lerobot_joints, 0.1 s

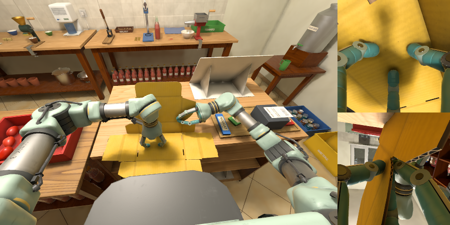R joints 40 38 -38 86 -85 87 13, 485 -97 948, -10 95 -29, -93 1 36, 9, tips 0 -20 143, 5 -8 146, -4 -7 146. L joints 75 20 -90 107 -140 109 52, 426 33 867, 0 0 -100, 100 -1 0, 44, tips 0 30 146, 27 -15 146, -25 -15 146. Torso joints 381. Base. Camera 103 -9 1415, 68 -6 -73, -9 -100 0
{"right_j1.pos": 39.7, "right_j2.pos": 37.9, "right_j3.pos": -38.2, "right_j4.pos": 86.5, "right_j5.pos": -85.5, "right_j6.pos": 87.0, "right_j7.pos": 13.1, "right_grip.pos": 6, "right_thumb_x.pos": 0.0, "right_thumb_y.pos": -20.3, "right_thumb_z.pos": 143.3, "right_index_x.pos": 5.2, "right_index_y.pos": -7.9, "right_index_z.pos": 146.0, "right_middle_x.pos": -3.7, "right_middle_y.pos": -6.9, "right_middle_z.pos": 145.7, "left_j1.pos": 75.2, "left_j2.pos": 19.5, "left_j3.pos": -89.9, "left_j4.pos": 107.2, "left_j5.pos": -140.0, "left_j6.pos": 108.5, "left_j7.pos": 52.2, "left_grip.pos": 31, "left_thumb_x.pos": 0.0, "left_thumb_y.pos": 29.5, "left_thumb_z.pos": 146.1, "left_index_x.pos": 26.5, "left_index_y.pos": -15.5, "left_index_z.pos": 145.6, "left_middle_x.pos": -25.3, "left_middle_y.pos": -15.1, "left_middle_z.pos": 145.7, "t1.pos": 380.7, "forward.pos": 0.0, "left.pos": 0.0, "turn_left.pos": 0.0}

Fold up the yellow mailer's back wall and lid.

{"right_j1.pos": 39.9, "right_j2.pos": 37.8, "right_j3.pos": -38.2, "right_j4.pos": 86.3, "right_j5.pos": -85.4, "right_j6.pos": 87.0, "right_j7.pos": 13.0, "right_grip.pos": 13, "right_thumb_x.pos": 0.0, "right_thumb_y.pos": -14.3, "right_thumb_z.pos": 141.3, "right_index_x.pos": -7.8, "right_index_y.pos": -11.9, "right_index_z.pos": 139.0, "right_middle_x.pos": 8.3, "right_middle_y.pos": -10.9, "right_middle_z.pos": 138.7, "left_j1.pos": 74.0, "left_j2.pos": 19.7, "left_j3.pos": -90.4, "left_j4.pos": 106.6, "left_j5.pos": -140.5, "left_j6.pos": 107.5, "left_j7.pos": 52.0, "left_grip.pos": 14, "left_thumb_x.pos": 0.0, "left_thumb_y.pos": 18.5, "left_thumb_z.pos": 143.1, "left_index_x.pos": 13.5, "left_index_y.pos": -7.5, "left_index_z.pos": 141.6, "left_middle_x.pos": -12.3, "left_middle_y.pos": -7.1, "left_middle_z.pos": 141.7, "t1.pos": 380.3, "forward.pos": 0.1, "left.pos": 0.0, "turn_left.pos": 0.0}
